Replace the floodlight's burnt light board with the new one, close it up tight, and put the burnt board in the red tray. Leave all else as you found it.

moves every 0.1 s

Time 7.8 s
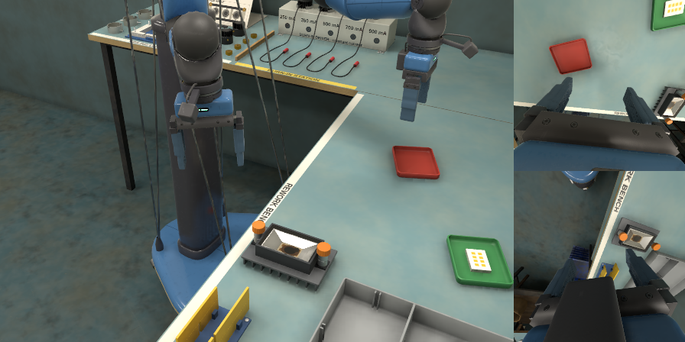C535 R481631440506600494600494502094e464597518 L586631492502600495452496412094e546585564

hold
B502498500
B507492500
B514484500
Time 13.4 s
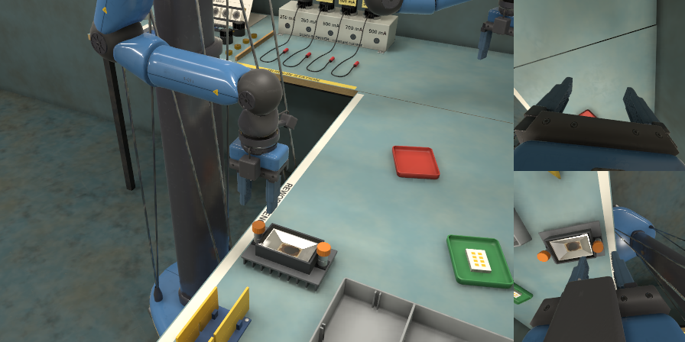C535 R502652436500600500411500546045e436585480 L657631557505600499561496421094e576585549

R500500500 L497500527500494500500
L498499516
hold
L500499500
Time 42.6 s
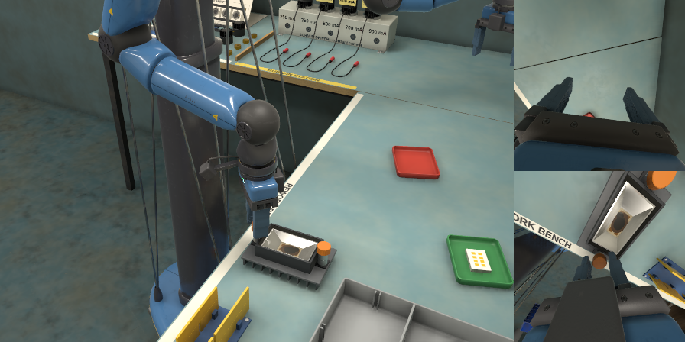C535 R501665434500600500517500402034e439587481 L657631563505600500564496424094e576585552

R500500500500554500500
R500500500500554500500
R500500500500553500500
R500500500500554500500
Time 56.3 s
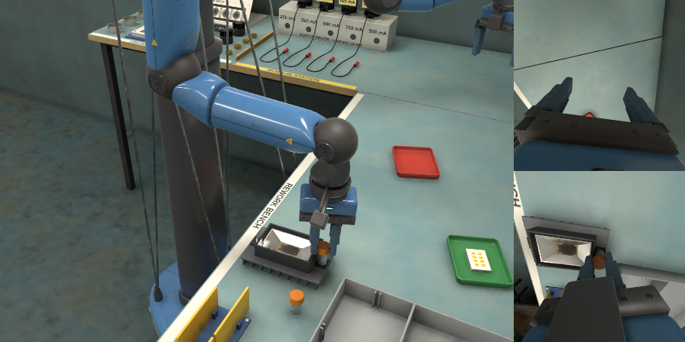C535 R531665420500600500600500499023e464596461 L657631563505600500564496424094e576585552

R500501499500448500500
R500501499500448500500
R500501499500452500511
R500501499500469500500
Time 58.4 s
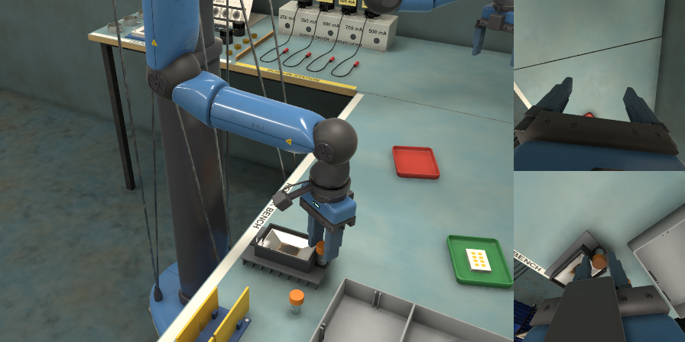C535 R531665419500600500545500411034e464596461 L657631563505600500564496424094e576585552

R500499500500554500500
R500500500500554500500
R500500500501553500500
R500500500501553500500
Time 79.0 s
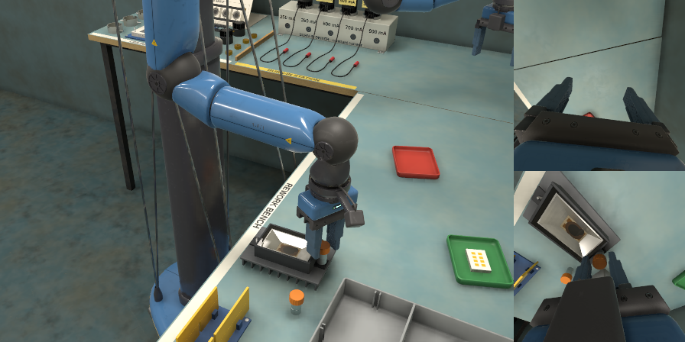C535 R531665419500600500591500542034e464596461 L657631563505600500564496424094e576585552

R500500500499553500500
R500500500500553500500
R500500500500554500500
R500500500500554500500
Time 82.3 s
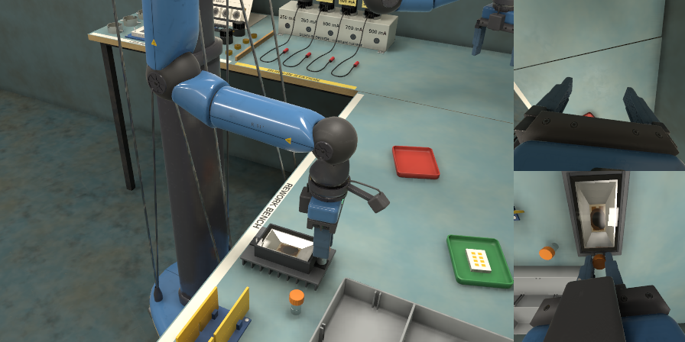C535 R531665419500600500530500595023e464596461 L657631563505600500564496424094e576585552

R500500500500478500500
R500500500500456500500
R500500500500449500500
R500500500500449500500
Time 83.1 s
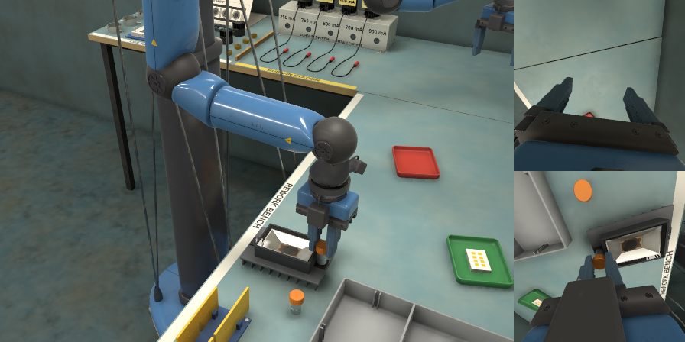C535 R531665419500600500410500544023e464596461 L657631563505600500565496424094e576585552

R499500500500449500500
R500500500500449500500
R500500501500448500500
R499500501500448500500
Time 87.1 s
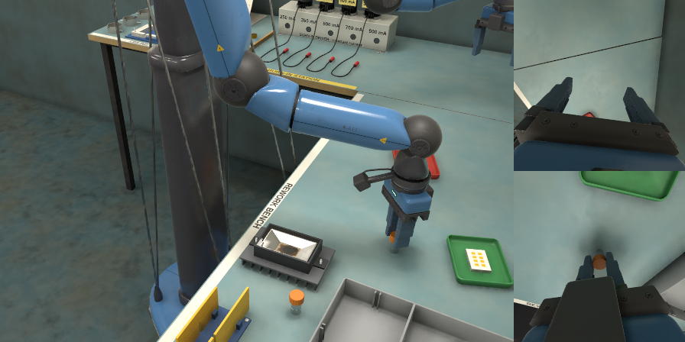C535 R569672434499600500522500403033e494594451 L657631563505600500564496424094e576585552

R500500500
hold
hold
hold
R500491500
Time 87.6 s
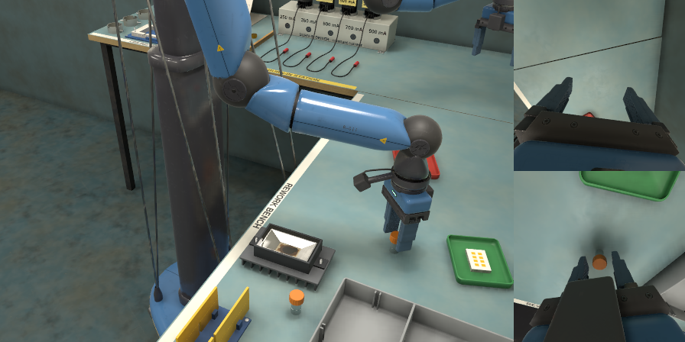C535 R570672434499600500523500403045e494594451 L657631563505600500564496424094e576585552

R498483500500501499540
R490482499499504497540
R480485497498508495540
R469489495497512493540
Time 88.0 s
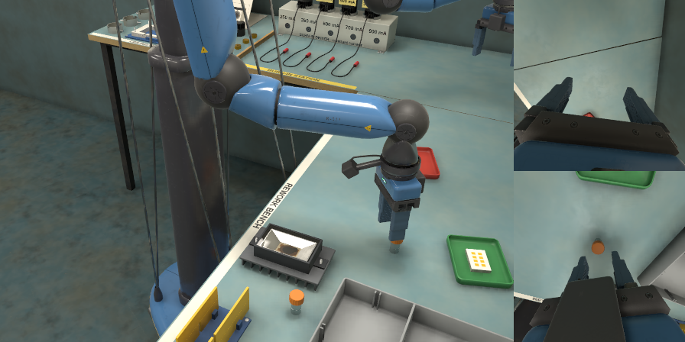C535 R564664433505600497514497401051e486596452 L657632563505600500564496424094e576585552

R461493494497513492540
R457495494498514491536
R457496493498514490500
R458496494498514490500
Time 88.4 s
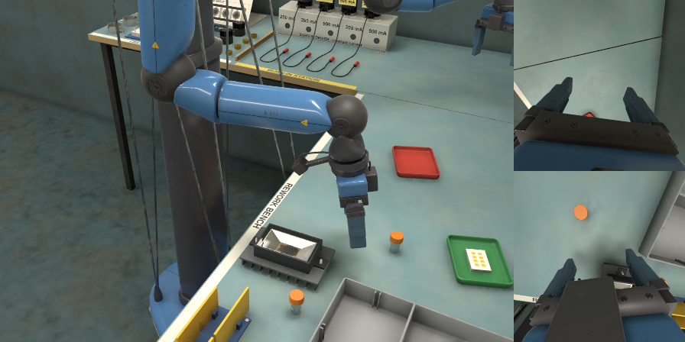C535 R545662430519598492492493401094e462596459 L657631563505600500564496424094e576585552

R459496494498514491500
R458496494499514491500
R459496494499513490500
R462496494499513489500
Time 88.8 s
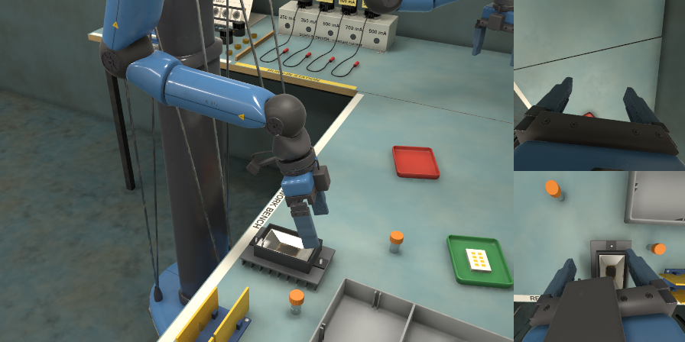C535 R527660428531594485471495405094e442590471 L657631563505600500564496424094e576585552

R467497495500513490500
R475502496500511491500
R484506497500508493500
R492504499500504496500
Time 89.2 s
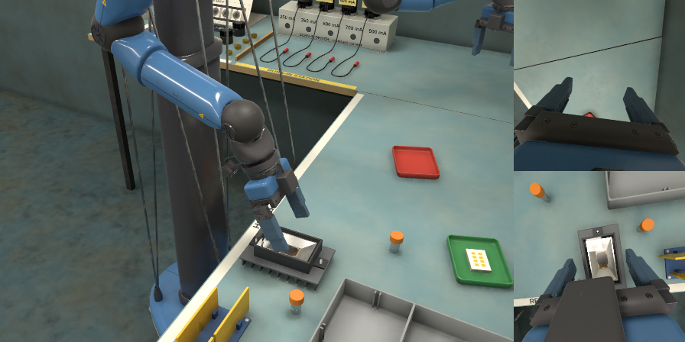C535 R517661426540590480456500410094e436583485 L657631563505600500565496424094e576585552

hold
hold
R499500499
hold
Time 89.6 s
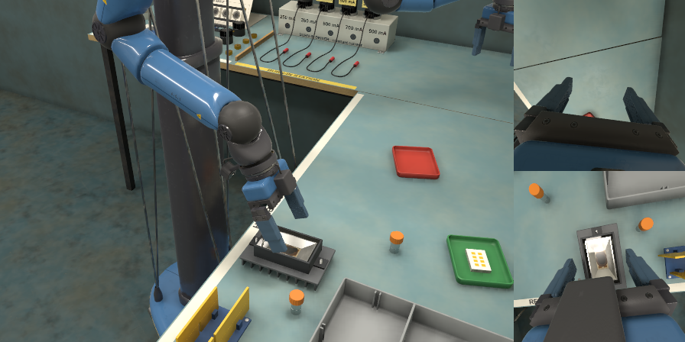C535 R517661426540589480456500410094e436583487 L657631563505600500564496424094e576585552

hold
R500507500
R500513499
R500515499
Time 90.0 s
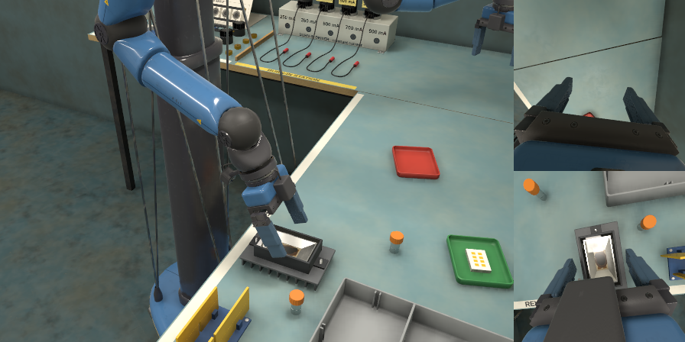C535 R517665426540590480456500410094e437584486 L657631563505600500564496424094e576585552

R500514499
R500511500
R500508500501500500460
R500505500500500500460
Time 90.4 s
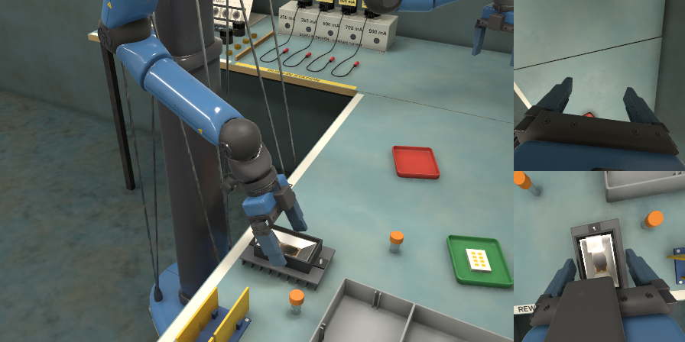C535 R517669426540590481456500410094e438585485 L657631563505600500564496424094e576585552

R500502500500500500460
hold
R500500500
R500500500500500500460
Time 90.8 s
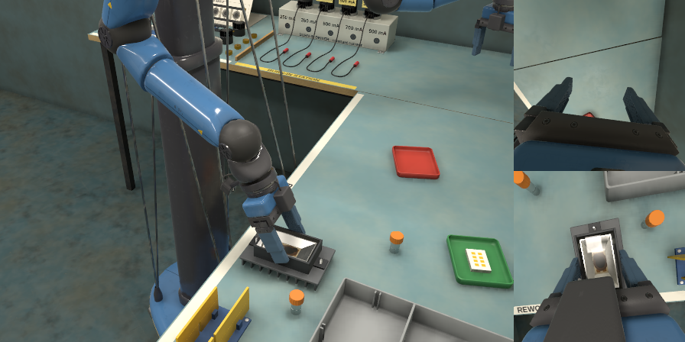C535 R517670426540590481456500410071e439585485 L657631563505600500564496424094e576585552

R500500500500500500490
R500500500500500500490
R500500500500500500490
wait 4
R500496500
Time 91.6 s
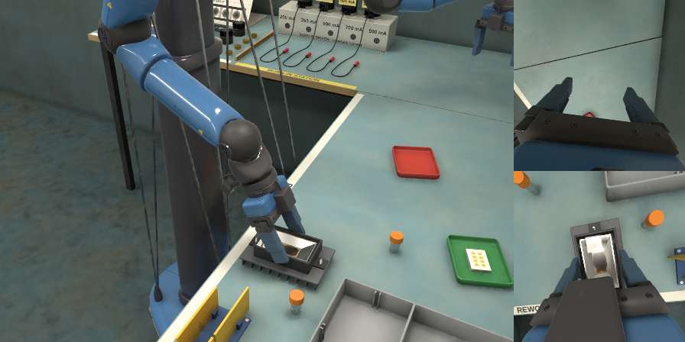C535 R517669426540590481456500410071e439585485 L657631563505600500564496424094e576585552

R500491500
R499486500
R501484502
R507485508
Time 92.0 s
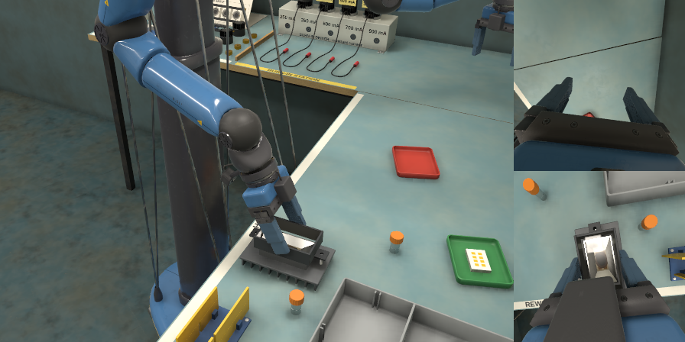C535 R518663427540590481456500410071e437584486 L657631563505600500564496424094e576585552

R515488514
R521495520
R526502524
R529505527
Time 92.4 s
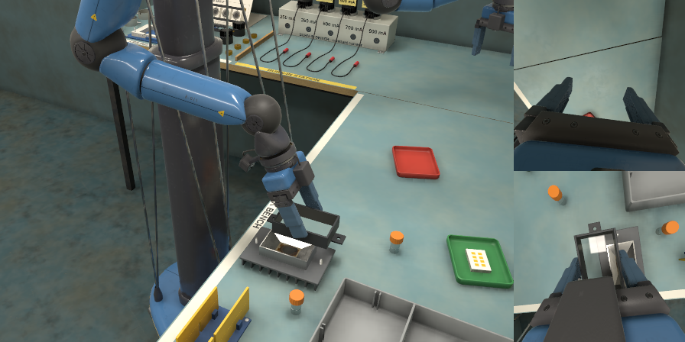C535 R528662436540590480456500410071e430585469 L656631563505600500564496424094e576585552

R531506530
R530507531
R528508529
R520511521
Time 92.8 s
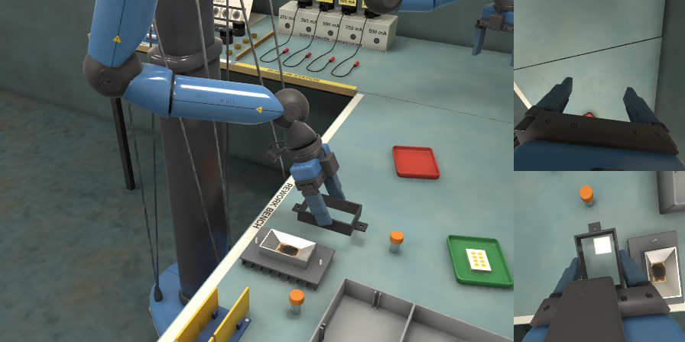C535 R541666448540589480456500410071e439590453 L657631563505600500564496424094e576585552

R511515511
R504512505
R501505501
hold
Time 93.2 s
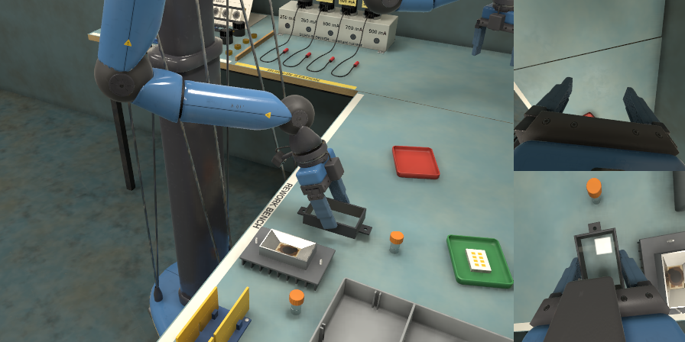C535 R543670450540590481456500410071e444592452 L657631563505600500564496424094e576585552

hold
hold
R499502500
R499506500500500501500
R500508500
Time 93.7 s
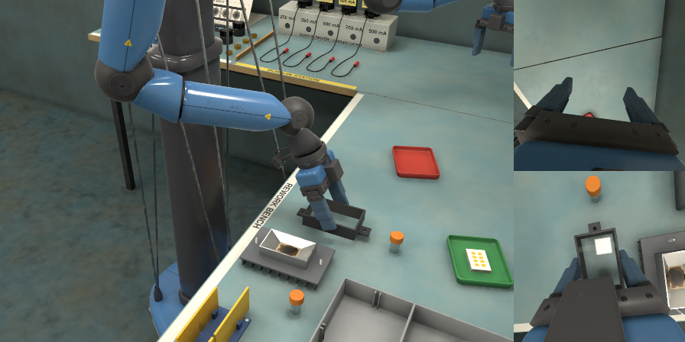C535 R542672450540590481456500410071e444592452 L657631563505600500565496424094e576585552

R500508500
R499507500
R499506500500500500518
R500503500
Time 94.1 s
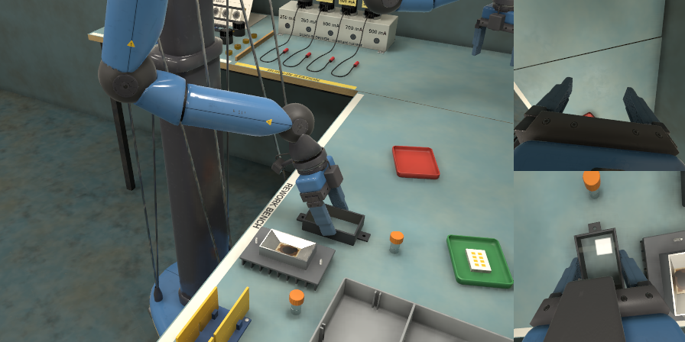C535 R542675450539590481456500410071e446593452 L657631563505600500564496424094e576585552

R500501500
hold
hold
hold
hold
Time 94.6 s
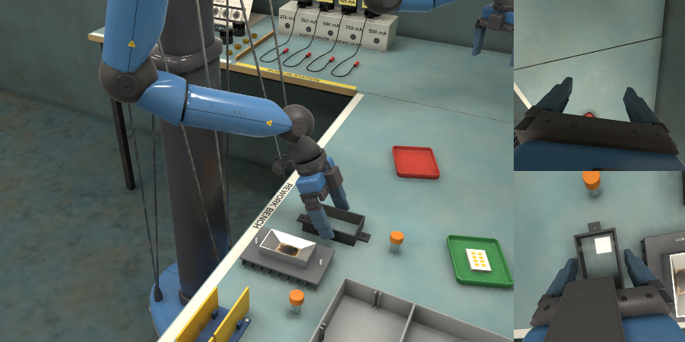C535 R542675450539590481456500410089e446593452 L657631563505600500564496424094e576585552

hold
R500490500
R498480499500500500489
R489478491
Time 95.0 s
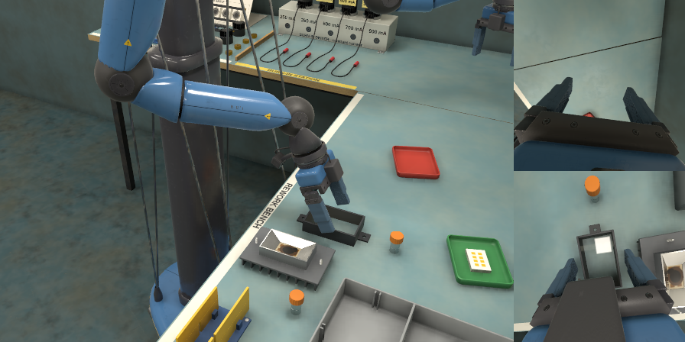C535 R542670450539590481456500410089e444592452 L657631563505600500565496424094e576585552

R480480481
R471484472
R466488466
R467490468
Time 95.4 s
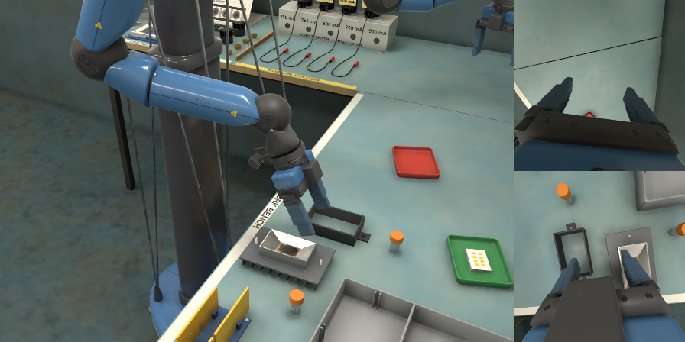C535 R528663437539590481456500410078e432587463 L657631563505600500564496424094e576585552

R471492472
R475495475
R480500480
R486503485499500499500
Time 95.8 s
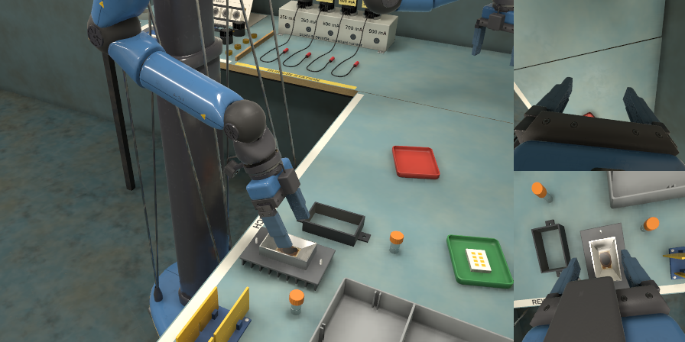C535 R518662427540590481456500410078e434583483 L657631563505600499565496424094e576585552

hold
R498501497
hold
hold
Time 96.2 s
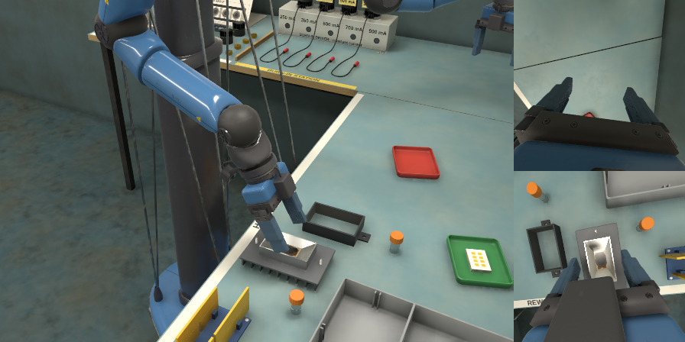C535 R517662426540589481456500410078e437583487 L657631563505600500564496424094e576585552

R500506500
R500513500
R500515500
R500515500
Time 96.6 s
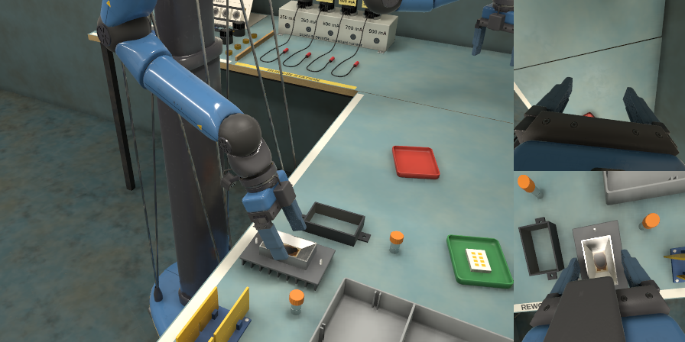C535 R517667426540589480456500410078e438584486 L657631563505600500564496424094e576585552

R500512500
R499507500500500501460
R499504500500500501460
R500502500500500500460
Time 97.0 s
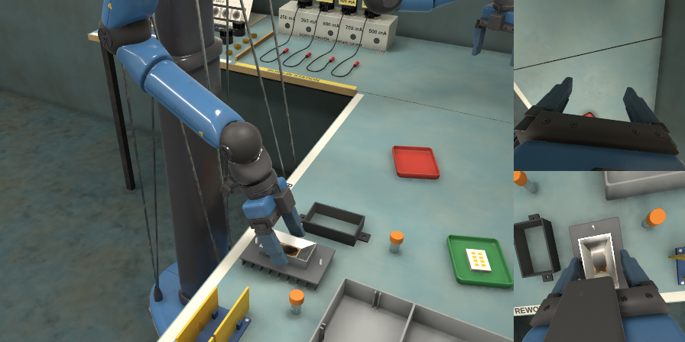C535 R517671426540590480456500410068e439585485 L657631563505600500564496424094e576585552

R500501500500500500460
R500500500500500500460
R500500500500500500490
R500500500500500500490
R500500500500500500490
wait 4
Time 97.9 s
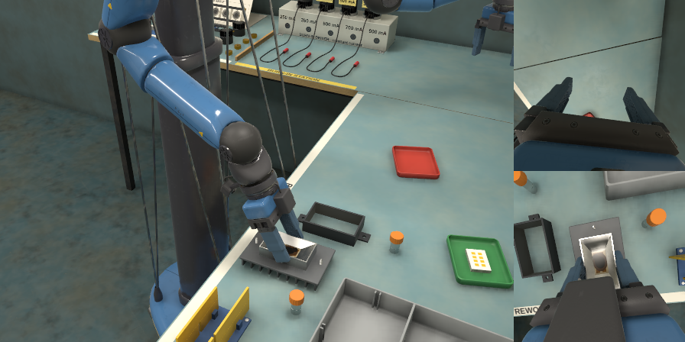C535 R517671426540590480456500410055e439585485 L657631563505600500564496424094e576585552

R500494500
R501489500
R508484498
R517482496
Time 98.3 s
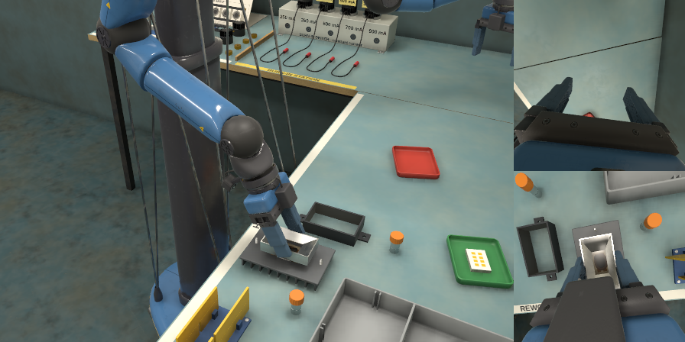C535 R519667426540590480456500410055e438585484 L657631563505600500564496424094e576585552

R530487492
R540495489
R545499489
R546500489
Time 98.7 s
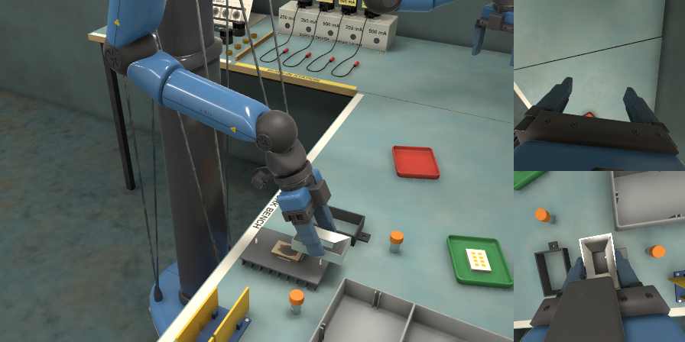C535 R535663421540590480456500410055e445591472 L657631563505600500564496424094e576585552

R546500489
R544501490
R539505491
R532510492
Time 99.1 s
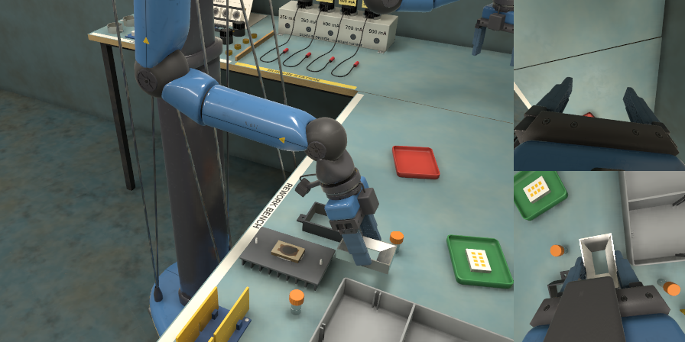C535 R554665417540590480456500410055e460596461 L657631563505600500564496424094e576585552

R518516495
R505518499
R500512500
R499503500
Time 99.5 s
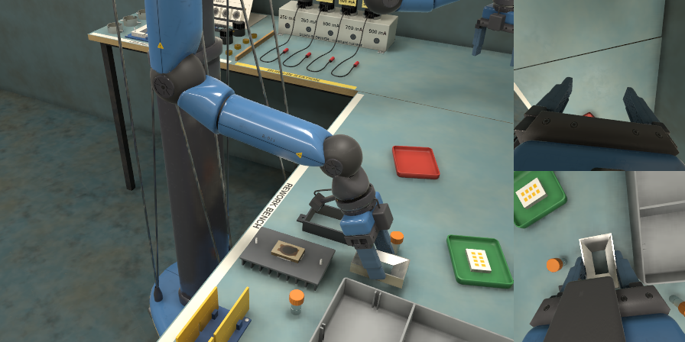C535 R559671415540590480456500410055e466596459 L657631563505600500564496424094e576586552

hold
hold
R499503500
R499506500
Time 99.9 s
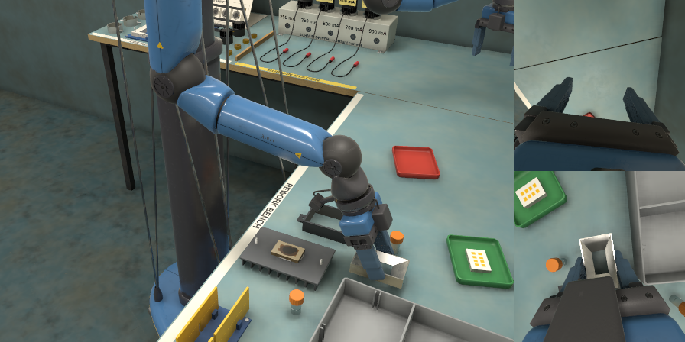C535 R559672415540590480456500410055e466596459 L657631563505600500564496424094e576585552

R500508500
R500508500
R500507500
R500505500500499500518
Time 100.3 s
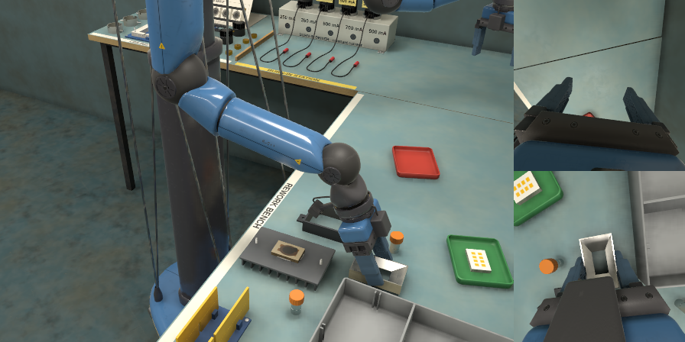C535 R559675415540590480456500410055e467597458 L657631563505600500564496424094e576585552

R500503501
R500501500
hold
hold
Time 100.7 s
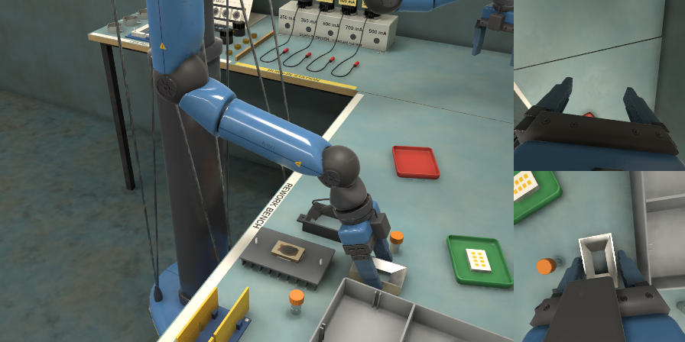C535 R559677415540590481457500410073e467597458 L657631563505600500564496424094e576585552

hold
hold
hold
R500490500
R498481501500500500485
